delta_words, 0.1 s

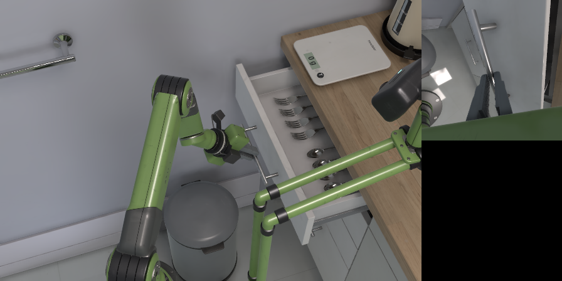R 87 1257 857, 67 70 22, 67 -71 21, 12. Camera 1289, -2 81 58, 100 2 0

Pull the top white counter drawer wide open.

R left 54 down 1 near 17 tipaway 0 close 12
